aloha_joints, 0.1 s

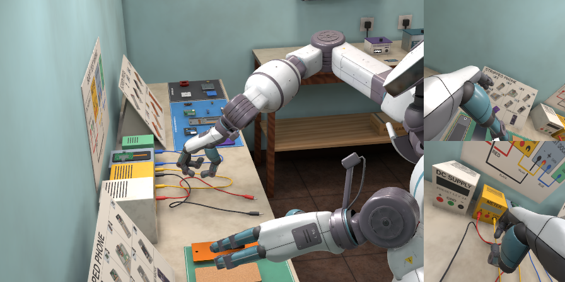R joints 145 59 -114 120 54 -60 76, 756 -235 81, 8 4 -100, 100 -4 8, 6, tips 24 40 133, 26 77 135, 9 55 93. L joints 22 61 58 142 76 -80 88, 530 411 322, 52 -63 -57, -77 -64 0, 119, tips 21 14 152, 30 -130 154, 6 -130 154. Torso joints 281. Base. Camera 466 1207 891, 15 -89 -42, -99 -15 -3
[0.385, 1.060, 1.004, 2.471, 1.327, -1.388, 1.541, 1.00, 0.021, 0.014, 0.152, 0.030, -0.130, 0.154, 0.006, -0.130, 0.154, 2.524, 1.037, -1.998, 2.088, 0.942, -1.045, 1.329, 0.05, 0.024, 0.040, 0.133, 0.026, 0.077, 0.135, 0.009, 0.055, 0.093, 0.281, 0.000, 0.000, 0.000]

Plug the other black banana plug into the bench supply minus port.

[0.379, 1.053, 0.999, 2.472, 1.320, -1.385, 1.536, 1.00, 0.021, 0.013, 0.152, 0.030, -0.130, 0.154, 0.006, -0.130, 0.154, 2.536, 1.089, -2.022, 2.075, 1.089, -0.836, 1.011, 0.05, 0.024, 0.040, 0.133, 0.026, 0.077, 0.135, 0.009, 0.055, 0.093, 0.285, 0.000, 0.000, 0.000]
